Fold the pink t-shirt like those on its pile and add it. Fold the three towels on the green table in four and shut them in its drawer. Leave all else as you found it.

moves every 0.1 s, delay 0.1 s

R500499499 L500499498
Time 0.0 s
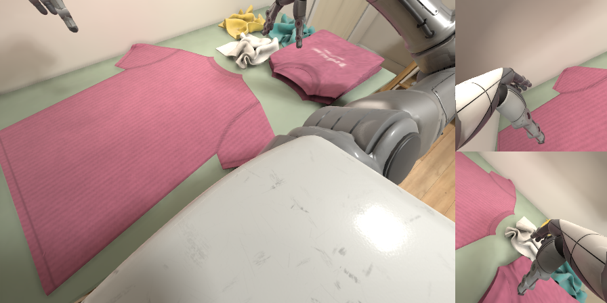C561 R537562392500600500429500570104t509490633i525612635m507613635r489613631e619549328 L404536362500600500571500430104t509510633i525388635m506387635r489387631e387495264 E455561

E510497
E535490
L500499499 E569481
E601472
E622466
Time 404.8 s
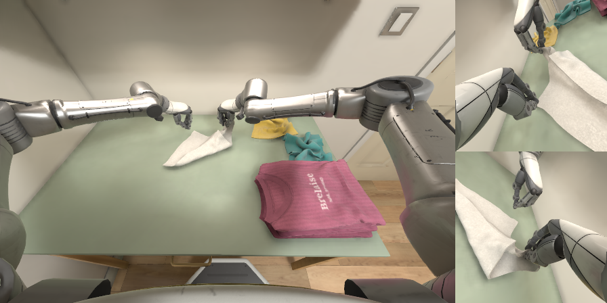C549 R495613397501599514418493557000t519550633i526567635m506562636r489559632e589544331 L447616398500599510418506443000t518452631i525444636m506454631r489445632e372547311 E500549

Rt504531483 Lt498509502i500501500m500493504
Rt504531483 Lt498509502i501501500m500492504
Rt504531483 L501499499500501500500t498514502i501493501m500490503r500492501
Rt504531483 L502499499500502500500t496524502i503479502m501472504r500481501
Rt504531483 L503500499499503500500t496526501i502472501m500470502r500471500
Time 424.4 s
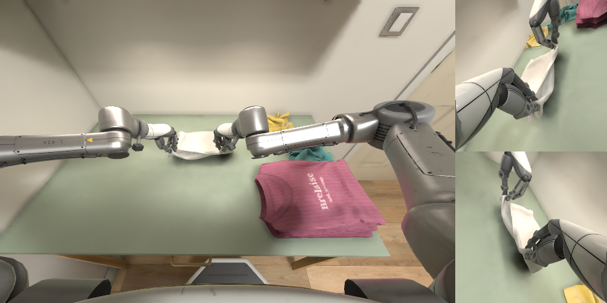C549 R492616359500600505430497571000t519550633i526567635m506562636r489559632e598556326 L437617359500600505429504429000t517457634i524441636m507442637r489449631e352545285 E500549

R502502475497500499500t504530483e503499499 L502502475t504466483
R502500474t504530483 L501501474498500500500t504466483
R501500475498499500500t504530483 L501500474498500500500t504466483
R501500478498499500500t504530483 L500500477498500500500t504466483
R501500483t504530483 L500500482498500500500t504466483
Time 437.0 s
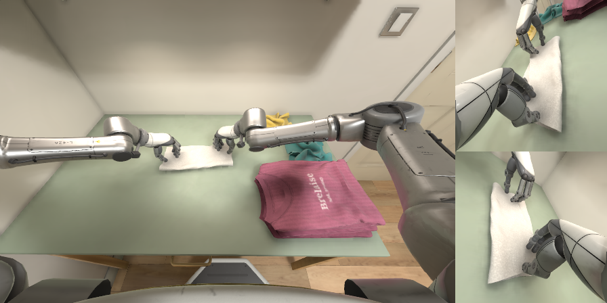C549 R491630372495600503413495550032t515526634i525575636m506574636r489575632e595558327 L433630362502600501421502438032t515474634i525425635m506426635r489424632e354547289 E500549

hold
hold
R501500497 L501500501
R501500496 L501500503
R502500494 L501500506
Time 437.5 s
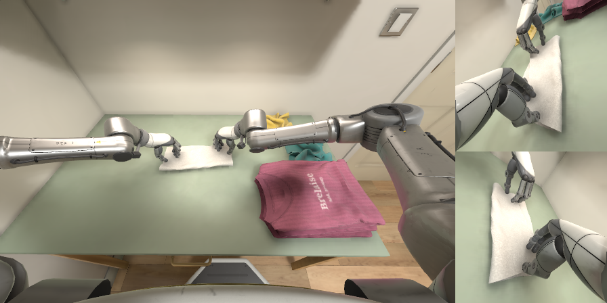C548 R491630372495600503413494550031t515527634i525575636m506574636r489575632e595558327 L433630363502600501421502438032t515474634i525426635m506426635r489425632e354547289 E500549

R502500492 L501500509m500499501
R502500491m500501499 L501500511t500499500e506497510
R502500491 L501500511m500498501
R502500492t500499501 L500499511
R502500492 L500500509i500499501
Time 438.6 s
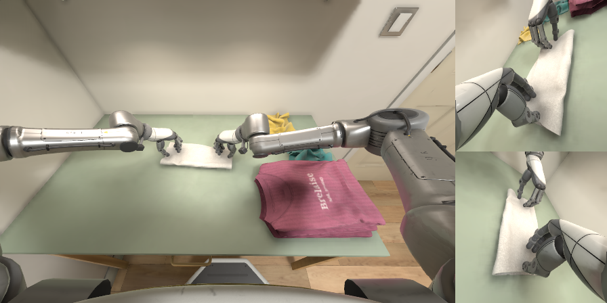C548 R492630367495600503413494550030t515528634i525575635m506575636r489575632e598560325 L433630370502600501421502438032t515474634i525426636m507425635r489425632e357546295 E500549

Lm500499501
R501499499t499496500 L500499500m499499501
R501495499m500500499 L500494500t500499500i500499500
R501489500t499496500 L501489499t500499499
R500482500500499501500 L501482499501500499500
R499476499501497501500t500501500m500500501 L499476498502500498500t500501499m500501499
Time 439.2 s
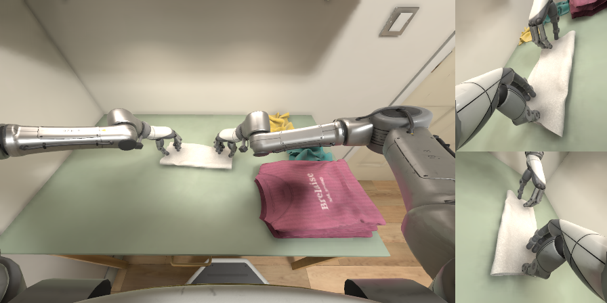C549 R492626366495600503413494549034t514524634i524575636m506574635r489575632e599557325 L433626370502600502421503438032t515472634i525425636m506424636r489425632e357543293 E500549

R496474498502494502500e499476504 L494474496504499496500i500501500
R493475497501492503500t500503500 L489475493506498493500
R490478498501492504500 L484479492506498492500
R488482498501492503500 L483482492505499493500
R490487498501494502500 L486487493504499495500
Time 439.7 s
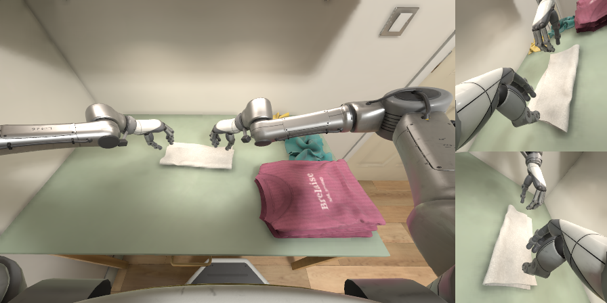C548 R489615366490599505409489539031t515527634i524575636m506574636r489575632e599548327 L428615368512599510424516437032t515473634i525426636m506425635r489425632e352538285 E500549

R493491498501496502500 L490492494503499497500
R497495499 L495496496
L500497498500500499500
hold
L501499499
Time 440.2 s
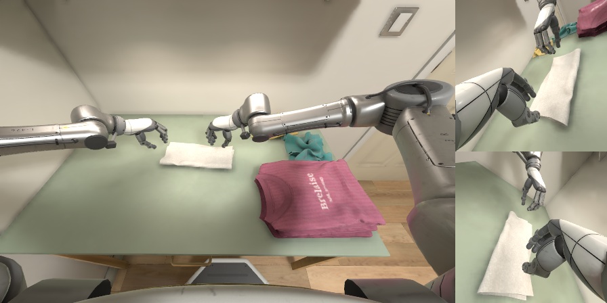C549 R486612366488599505407487534031t515527634i524575636m506574636r489575632e597545328 L424612367516598514425521437032t515473634i525426636m506425635r489425632e349535278 E500549

hold
R499499498t500499500i500501500m500501500r500501500 L500499500
R494499499500498500500t499496500i500504500m500504500r500504500 L497497504500498500500
R487499500500496500500t499492500i500508500m500508500r500508500 L493494510501497499500
R478499501500495499500t498490500i500510500m500510500r500510500 L488491516502495499500
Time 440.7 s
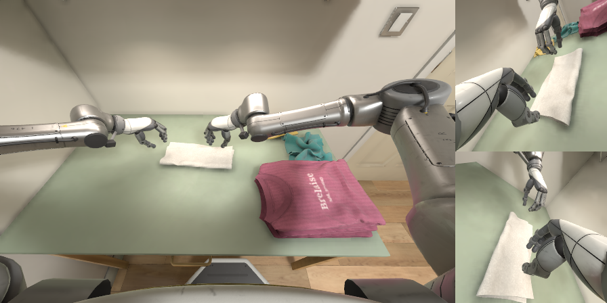C549 R483612366488599504406487532039t514523635i524578636m507578636r489579632e594544329 L422611369516598514427522436032t515473634i525426636m506425635r489425632e349534279 E500549

R472499501499494498500 L485489521502494499500
R468500501499493498500 L483489524502493498500
R465499502500492499500 L484490525502492498500
R465499501500493499500e458491511 L486492526503492498500
R465499501500494498500e458492509 L488493526503493498500e503502507
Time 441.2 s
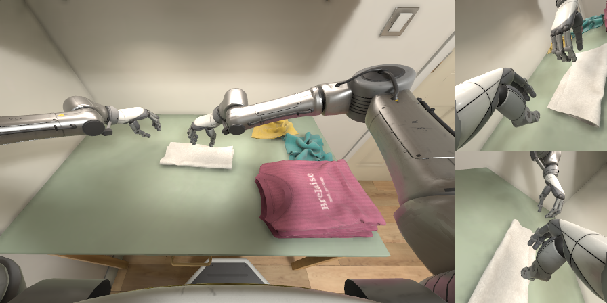C549 R466613367490600501402490520053t513516635i524586636m507586636r489586632e575539335 L414607382518596520436526428032t515473634i525426636m506425635r489425632e350535281 E500549

R465501501500496498500e458497507 L489495525503495498500e506504513
R465503501500497497500 L489497525503497499500e507504514
R466505501501497497500 L490497525503497499500
R466507500501497497500 L490497524503497498500
R466509500500498497500 L491497523503497498500
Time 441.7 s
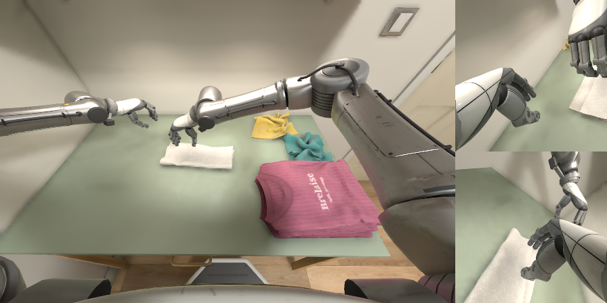C549 R447616368496600500401496513053t513516635i524586636m507586636r489586632e554539337 L408606396520595525442532425032t515473634i525426636m506425635r489425632e353537287 E500549

R466511501500498497500 L492497522503497499500
R469511500500498498500 L494498520503497499500
R474510500501498498500 L496498517503498499500
R481508500 L498498513502498499500
R487505499501499500500 L499498508
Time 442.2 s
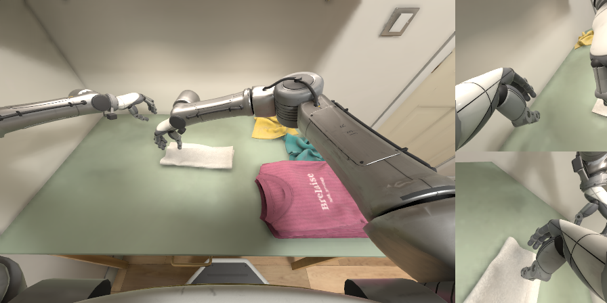C549 R432622369501600500400501509053t513516635i524586636m507586636r489586632e535546335 L405605406522593530446537424032t515473634i525426636m506425635r489425632e356542292 E500549

R494502499 L501499503
R499500499e492501499
R501499498500500500500
hold
hold
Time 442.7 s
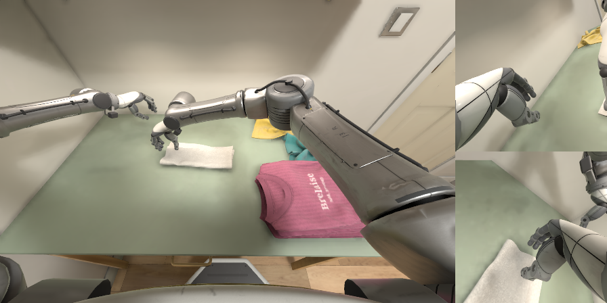C549 R430622369501600500400501509053t513516635i524586636m507586636r489586632e533546335 L404605408522593530447537424032t515473634i525426636m506425635r489425632e357542292 E500549

R501502499
R500506499500500499500
R500510499
R500513499500500498500
R499514499
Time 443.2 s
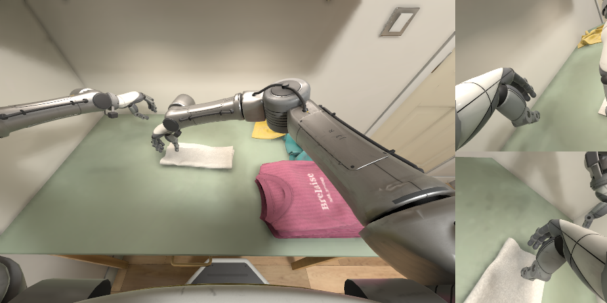C549 R430627369502600499400502509053t513516635i524586636m507586636r489586632e531549334 L404605407522593530447537424032t515473634i525426636m506425635r489425632e357542292 E500549

R499512499501500499500
R500509499501500499500
R501506499
R501503499
hold
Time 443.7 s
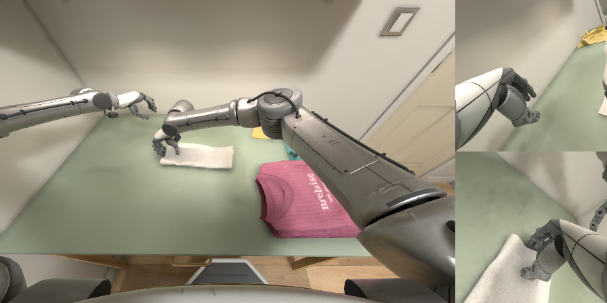C549 R429631369504600500400504509053t513516634i524586636m507586636r489586632e529552333 L404605408521593530447537424032t515473634i525426636m506425635r489425632e357542292 E500549

R501501499500500500500t500500499
hold
Rt501504500i500498500m500497500r500498500
R503500499t501505501i500495500m500494500r500495500
R504500498r500495500
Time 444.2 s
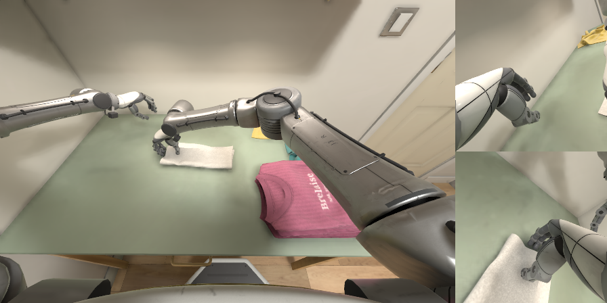C549 R429631369504600500400504509053t513515634i524585636m507584636r489585632e528552333 L404605408522593530447537424032t515473634i525426636m506425635r489425632e357543293 E500549

R505500498t501505500i500494500m500494500r500495500
R505501498t501505500i500494500m500494500r500495500
R504501498t501505500i500494500m500494500r500494500
R504501498t501504500i500494500m500494500r500494500
R504501498t501505500i500494500m500494500r500494500
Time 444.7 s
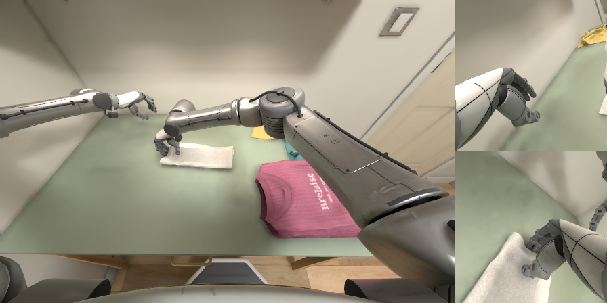C549 R431631369505600500400505508035t514522634i524575636m506574636r489575632e530552334 L404605408522593530447537424032t515473634i525426636m506425635r489425632e357542293 E500549

R505501498t501505500i500494500m500494500r500494500
R505501497t501505500i500493500m500494500r500494500
R505501497t501505500i500493500m500494500r500494500
R504501497t501505500i500493499m500494499r500494500
R504501497t501505500i500493499m500494499r500494500
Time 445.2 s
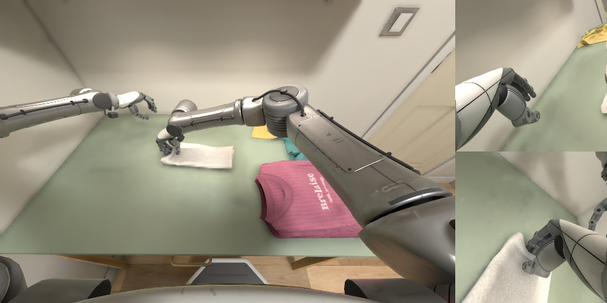C549 R433631369505600500400505508020t515529634i525566636m506565636r489567632e532551334 L404605408522593530447537424032t515473634i525426636m506425635r489425632e357542292 E500549

R504501497t501505500i500494500m500494500r500494500
R505501497t501505500i500495500m500495500r500494500
R505501497t501505500i500494500m500495500r500494500
R505501497t501506500i500493499m500494499r500494500
R505502498t501506500i500492499m500494499r500494499e499499500
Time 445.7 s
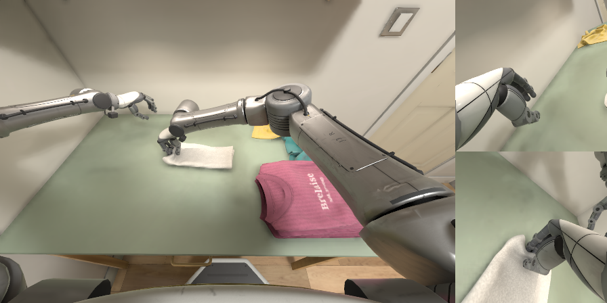C549 R434631369504600500400504508008t516534635i525559637m507558636r489557632e534551335 L404605408522593530447537424032t515473634i525426636m506425635r489425632e357542293 E500549

R505502498t501507500i499496499m500493499r500494499
Rt501509498i498492498m500495498
Rt503524492i496484494m499491495
Rt505536485i494476490m498486493
Rt505539482i493475488m498485492
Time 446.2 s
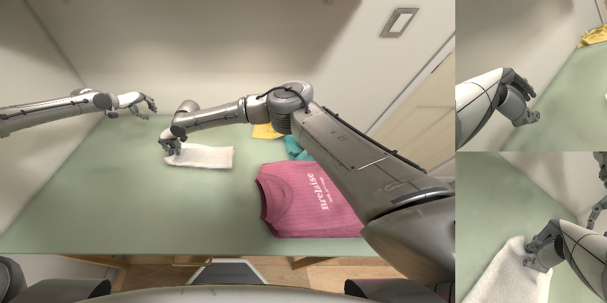C549 R435631369504600500400504509005t516536635i526557637m506558637r489552631e534550335 L404605408522593530447537424032t515473634i525426636m506425635r489425632e357543293 E500549

Rt505538482i493476489
Rt505538482
Rt505538482
Rt505537483
Rt505537483
Rt505537483
Rt505537483
Rt505537483
Rt505537483
Rt505537483
R502501498t505537483
R503499498500500501500t505537483
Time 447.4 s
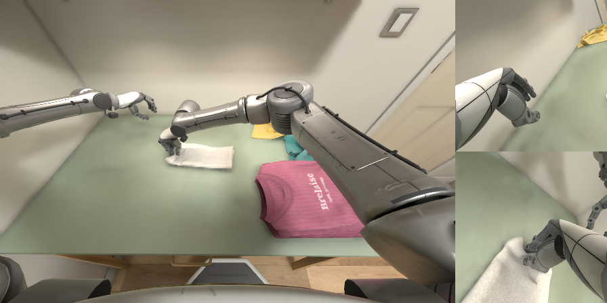C549 R435631369504600500400504509002t516538635i527557636m503555636r489552631e534549335 L404605408522593530447537424032t515473634i525426636m506425635r489425632e357543293 E500549

R504497498500500503500t505537483
R506494498500500504500t505537483
R506491498501500504500t505537483
R505490498501500504500t505537483
R504491499500500504500t505537483
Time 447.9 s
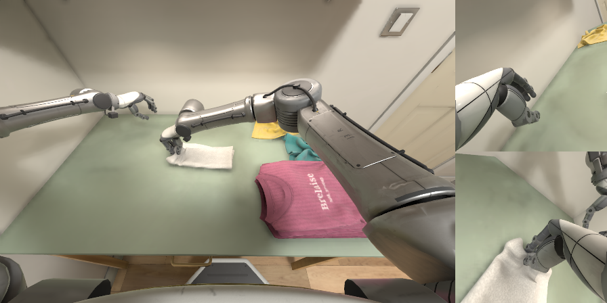C549 R437628368498600501400498508002t516538635i527557637m503555636r489551631e540548336 L404605407522593530447537424032t515473634i525426636m506425635r489425632e357542292 E500549

R504493499t505537483
R503496498500500501500t505537483
Rt505537483
Rt505537483
R501498499t505537483
Rt505537483
Rt505537483
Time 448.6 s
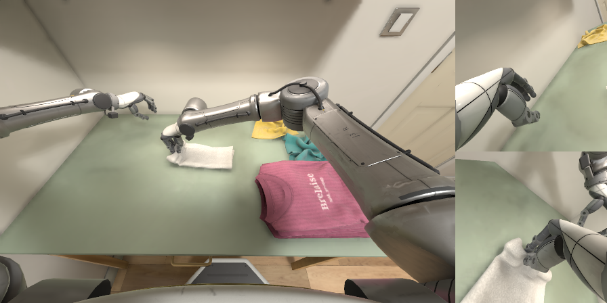C549 R438626368496600500400496508001t516538635i527557637m503555636r489552631e542548336 L404605407522593530447537424032t515473634i525426636m506425635r489425632e357543292 E500549

Rt505537483
R501499499500500501500t505537483
R503495498500500502500t505537483
R507491498501500503500t505537483
R511486498501500504500t505537483
R514484498501500505500t505537483
R517483497500500507500t505537483
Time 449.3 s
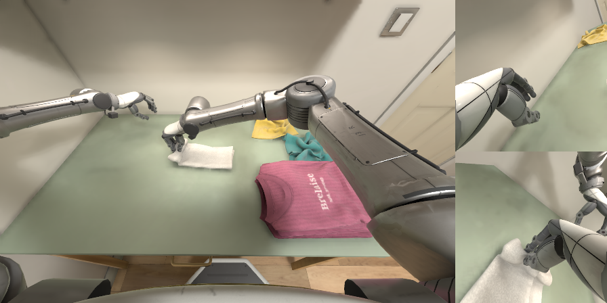C549 R440622368491600501401491508001t516538635i527557637m503555636r489552631e550546337 L404605407522593530447537424032t515473634i525426636m506425635r489425632e357543292 E500549

R520483497500500508500t505537483
R522484497500500508500t505536483
R524486496500500508500t505536482e532500498
R525488495500500508500t505536482
R526490495501500508500t505536483
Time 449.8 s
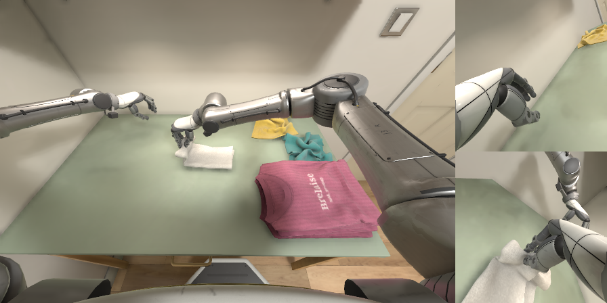C549 R450614367477597502403477508001t517539634i527557637m503555636r489552631e568545336 L404605407522593530447537424032t515473634i525426636m506425635r489425632e356543292 E500549

R526495496501500508500t505536483
R527498496500500508500t505536483
R527500495500500507500t504536483
R526500495500500507500t504536483
R524501495500500506500t504536483e523505492
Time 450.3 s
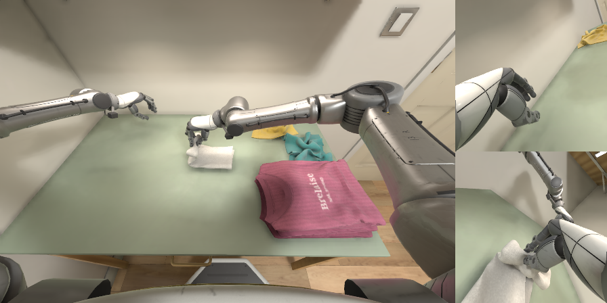C549 R463612366465593504407464508001t517539634i527557637m503555636r489552631e585550332 L404605407522593530447537424032t515473634i525426636m506425635r489425632e356543292 E500549

R521501496500500505500t504536483
R516500497500500504500t504536483
R512500496500500503500t504536483
R507500496t504536483
Rt504535483
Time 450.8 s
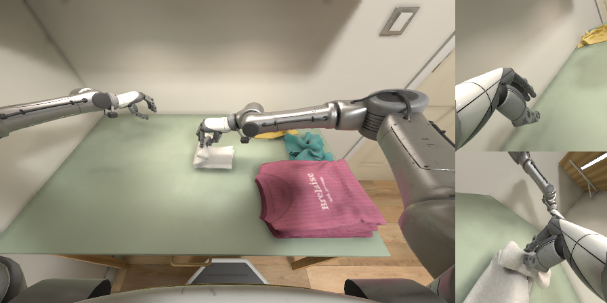C549 R472612365458590504410457508001t517539634i527557637m503555636r489552631e592551329 L404605407522593530447537424032t515473634i525426636m506425635r489425632e356542292 E500549

R500499498t504535483
Rt504535483
Rt504536483
Rt504535483
R500499498500500501500t504535483
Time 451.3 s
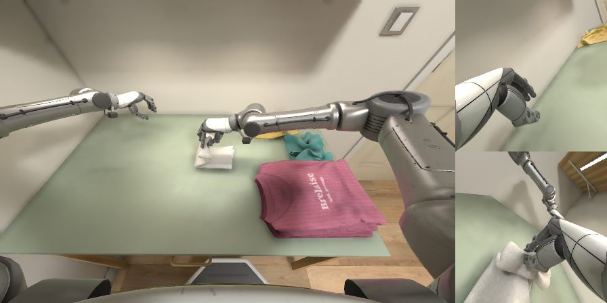C549 R472612365457590504410457508001t517539634i527557637m503555636r489552631e593551329 L404605407522593530447537424032t515473634i525426636m506425635r489425632e356542292 E500549

Rt504535483
Rt504535483
R501499498t504535483
Rt504535483
Rt504535483
Rt504535483
Rt504535483
Rt504535483
Rt504535483
Rt504535483
Rt504535483
Rt504535483
R503500498t504535483
R506502498501500502500t504535483
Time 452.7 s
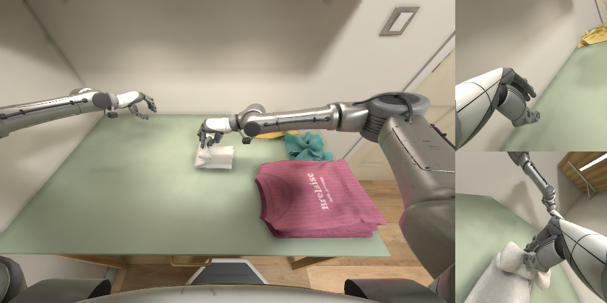C549 R472612365457590504410457508001t517539634i527557637m503555636r489552631e594552328 L404605407522593530447537424032t515473634i525426636m506425635r489425632e356542292 E500549

R510505498501500504500t504535483
R512507497500500505500t504535483
R514509497500500505500t504535483
R515510497501500505500t504535483
R514512497501500505500t504535483
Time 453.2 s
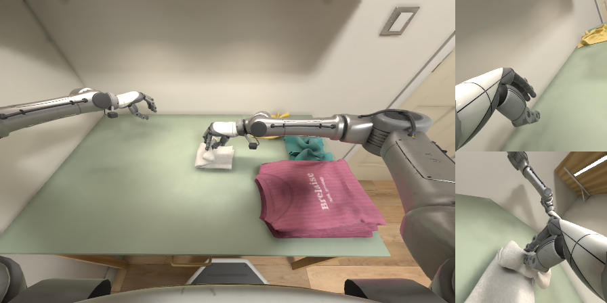C549 R478617364450586504414450507001t517540634i527557637m503555636r489552631e600564323 L404605407522593530447537424032t515473634i525426636m506425635r489425632e356542292 E500549

R513513497500500505500t504535483
R511513497500500504500t504535483
R509512497500500504500t504535483
R506509498t504535483
R505507498500500502500t504535483
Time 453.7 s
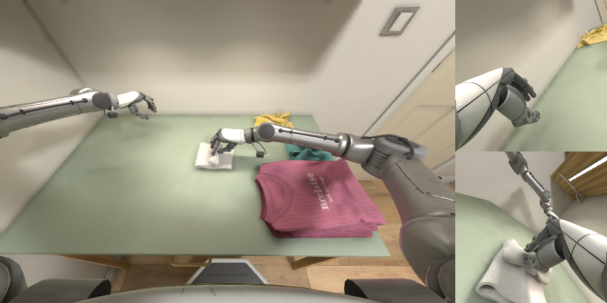C549 R483623364444583505418444507000t517540634i527557637m503556636r489552631e604577316 L404605408522593530447537424032t515473634i525426636m506425635r489425632e356543292 E500549

R503503499t504535483
Rt504535483
Rt504535483
Rt504535483
Rt504535483
Rt504535483
Rt504535483
Rt504535483
Rt504535483
Rt504534484
Rt502525489i495484493m503493495r500506501
R501498499500500499500t499500498i499507500m503513500r500521503
R502498499t496476501i500526500m501527500r499536501
